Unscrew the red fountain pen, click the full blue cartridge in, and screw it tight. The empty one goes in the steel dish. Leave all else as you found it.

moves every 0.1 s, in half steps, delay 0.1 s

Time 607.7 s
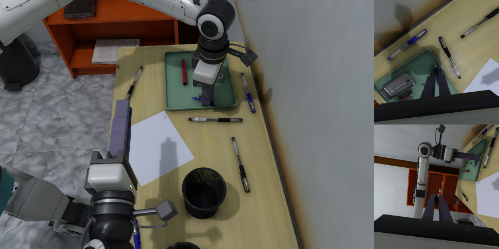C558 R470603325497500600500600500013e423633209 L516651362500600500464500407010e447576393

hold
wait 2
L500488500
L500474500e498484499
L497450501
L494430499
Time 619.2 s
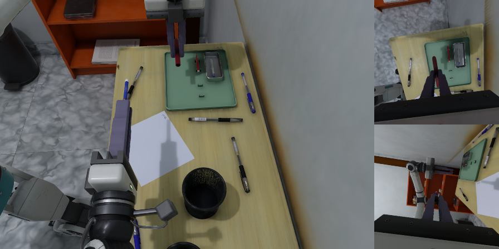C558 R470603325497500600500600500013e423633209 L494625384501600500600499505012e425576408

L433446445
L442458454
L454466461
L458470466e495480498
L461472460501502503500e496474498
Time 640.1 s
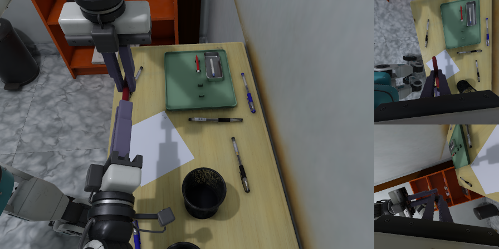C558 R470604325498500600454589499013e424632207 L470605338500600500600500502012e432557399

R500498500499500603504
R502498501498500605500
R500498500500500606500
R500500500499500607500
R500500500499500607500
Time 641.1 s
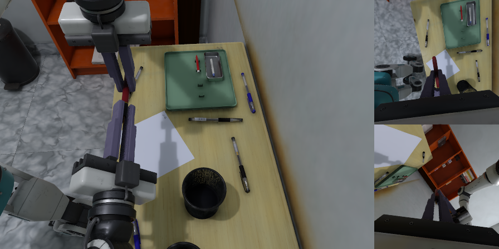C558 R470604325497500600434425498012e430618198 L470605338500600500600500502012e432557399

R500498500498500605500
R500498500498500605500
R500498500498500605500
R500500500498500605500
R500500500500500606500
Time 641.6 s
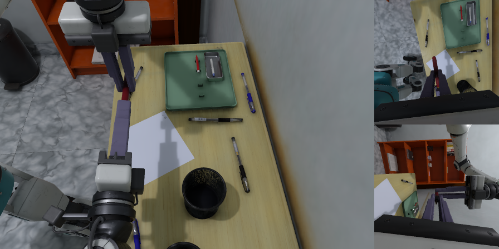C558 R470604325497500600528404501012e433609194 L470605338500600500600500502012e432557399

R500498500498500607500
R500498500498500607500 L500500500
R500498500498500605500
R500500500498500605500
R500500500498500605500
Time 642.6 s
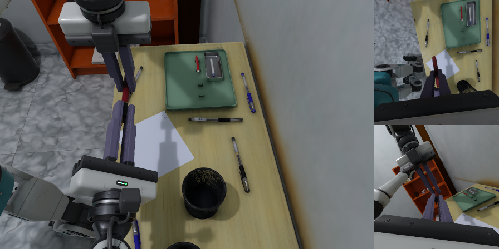C558 R470604325498499600573568502012e437590193 L470605338500600500600500502012e432557399

R501500498497500604500
R501500498497500593500
R500500500498500581500
R500500500501500575500
R500500500500500568500
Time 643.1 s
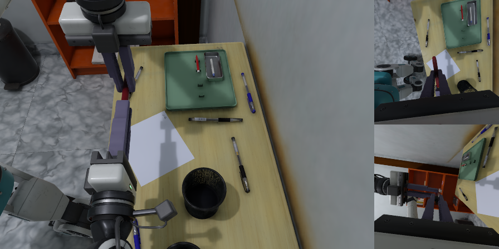C558 R470603325498500600492600500013e438581195 L470605338499600500600501502012e432557399

R500500500501500542500
R500500500500500515500
hold
hold
R498500499499500502519
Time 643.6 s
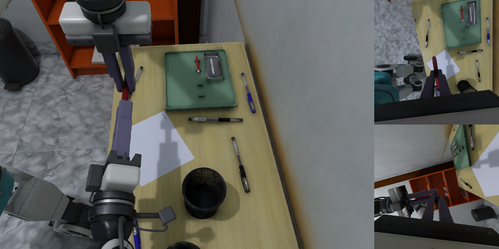C558 R471603325498500600461592499013e438578196 L470605338499600500600501502012e432557399

hold
hold
hold
L500500500501500498500
hold
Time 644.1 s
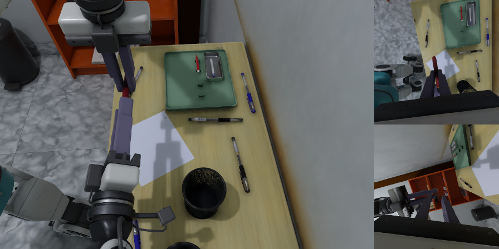C558 R470603325498500600460592499032e438577196 L470605338500600500600500502012e432557399

R502500501500500500519 L499500502
L499500513499500502500
R500500500 L498500528
L500500544
L500500557
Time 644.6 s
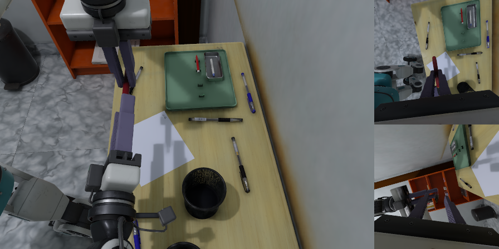C558 R470603325498500600460592499051e438577196 L470605341500600500600500502012e431559401

L500502562
L505506562
L520522562
L537542563
L549556566503498499500
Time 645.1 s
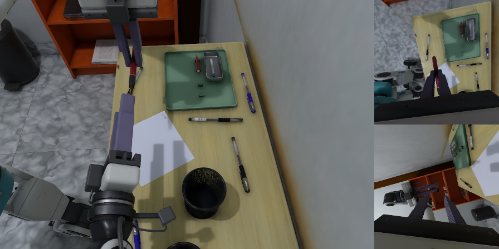C558 R470603325498500600460592499051e438577196 L473609359500600500600500502012e424569407

L556562570
L558564570501498498500
L558564570
L558564570501498498500
L557568568
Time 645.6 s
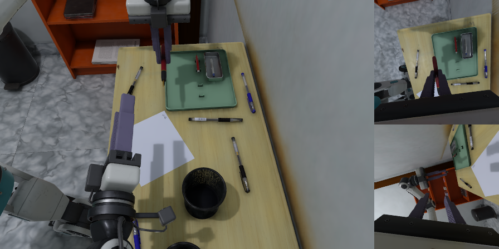C558 R470603325498500600460592499051e438577196 L488626378499600500600501504012e422576409

L547572552
L533572535
L518568519
L506562505
L501546498
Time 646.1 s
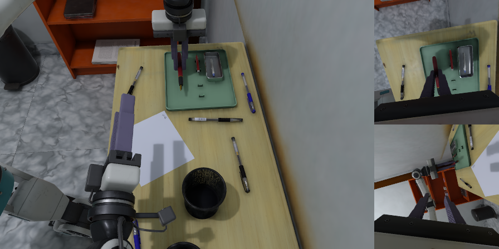C558 R470603325498500600460592499051e438577196 L496643389499600500600501505012e424578409

L501528498
L500512500
L500504500
hold
hold
L500500500500500500516
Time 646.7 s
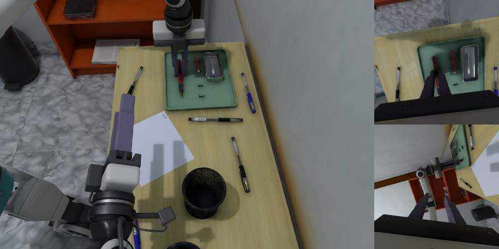C558 R470603325498500600460592499051e438577196 L497651389500600500600500505012e424579409

hold
hold
hold
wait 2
L500494500
L500484500
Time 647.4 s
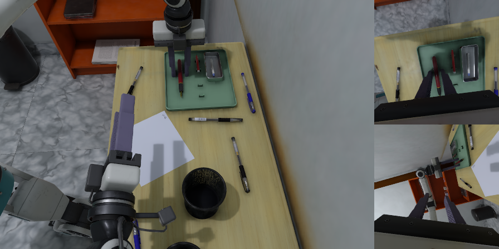C558 R470603325498500600460592499051e438577196 L497651389500600500600500505028e424579409

L501466498500500500532
L501450498
L500432500
L500414500
L500410500
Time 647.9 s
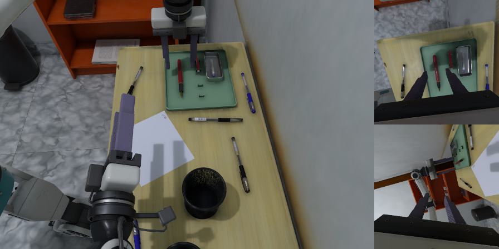C558 R470603325498500600460592499051e438577196 L497639389500600500600500505060e424578409

L500416500
L500432500
L500454500
L500478500
L500492500
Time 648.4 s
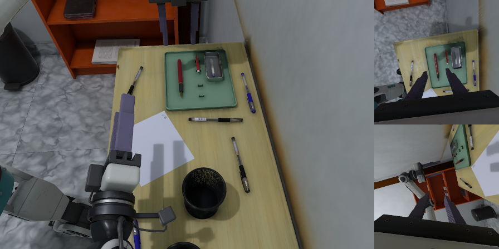C558 R470603325498500600460592499051e438577196 L497619389500600500600500505060e427574407

hold
hold
hold
hold
hold
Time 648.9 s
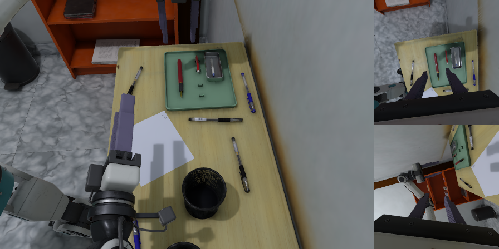C558 R470603325498500600460592499051e438577196 L497618389500600500600500505060e427573407

hold
hold
hold
hold
hold
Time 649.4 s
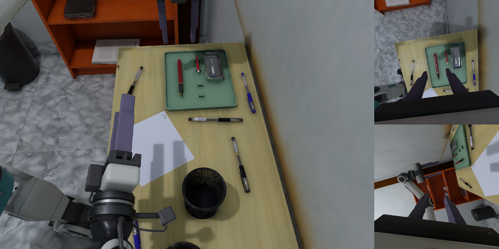C558 R470603325498500600460592499051e438577196 L497618389500600500600500505060e427573407

done
